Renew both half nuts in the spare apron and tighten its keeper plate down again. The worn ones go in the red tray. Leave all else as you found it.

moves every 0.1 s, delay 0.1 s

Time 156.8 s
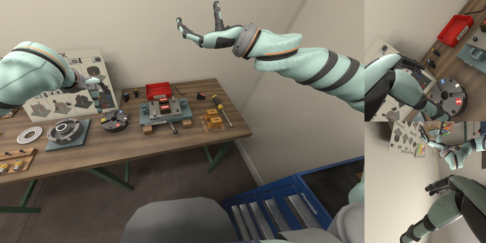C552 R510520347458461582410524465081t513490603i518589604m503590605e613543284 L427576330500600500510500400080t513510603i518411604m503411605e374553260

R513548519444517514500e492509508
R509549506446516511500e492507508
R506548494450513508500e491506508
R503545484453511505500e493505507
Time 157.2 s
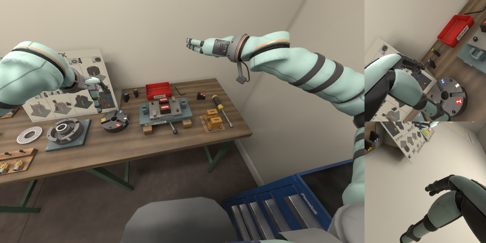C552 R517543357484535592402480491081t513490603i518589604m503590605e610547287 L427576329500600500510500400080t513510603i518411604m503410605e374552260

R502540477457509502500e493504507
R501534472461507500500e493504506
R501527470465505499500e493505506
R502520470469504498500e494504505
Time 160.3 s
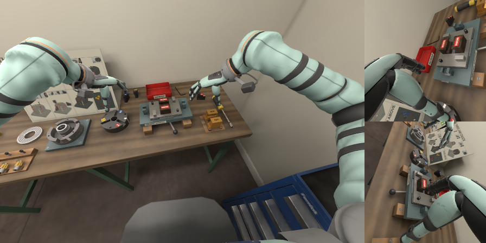C552 R520574328500600500405500530081t513490603i518589604m503590605e605551291 L442575328500600500454500411080t513510603i518411604m503411605e378558264

L516497498500517500500e511510512
L515497498500516500500
L512497498500514500500
L509497498500510500500
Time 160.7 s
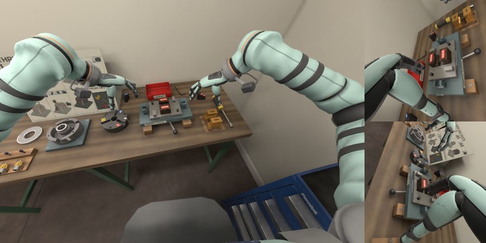C553 R520574328500600500405500530081t513490603i518589604m503590605e605551291 L448574328500600500433500426080t513510603i518411604m503411605e381561268

L506498498500506500500
L503498498500504500500
hold
hold
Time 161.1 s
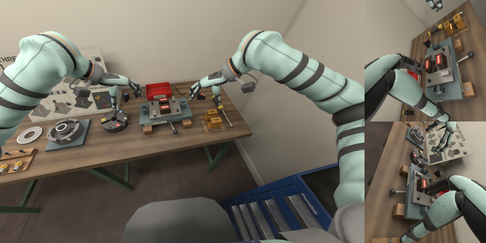C553 R520574328500600500405500530081t513490603i518589604m503590605e605551291 L451574328500600500426500433080t513510603i518411604m503410605e383562270

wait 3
L500498498
hold
hold
L501498499
hold
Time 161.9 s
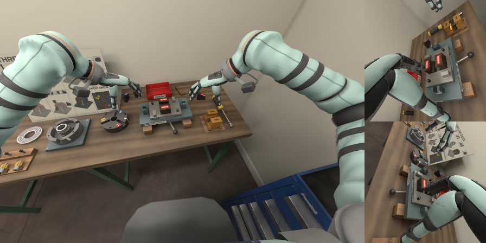C553 R520574328500600500405500530081t513490603i518589604m503590605e605551291 L451573327500600500426500433080t513510603i518411604m503411605e383562270

B501500500
B509503500
B522507500
B532510500
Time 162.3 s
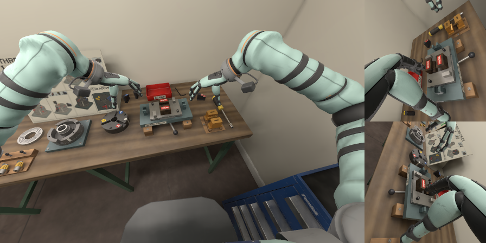C552 R519573329500600501405499530081t513490603i518589604m503590605e604551293 L450573328499600501426500433080t513510603i518411604m503410605e383562271

L496503506 B535511500
R498500503 B530509500
B517505500
hold
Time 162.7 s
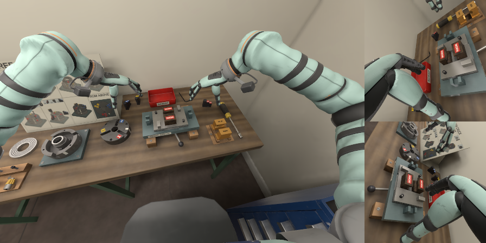C553 R520574327500600499405501530081t513490603i518589604m503590605e606551287 L451574327500600499426499433080t513510603i518411604m503410605e385561266

hold
hold
hold
hold
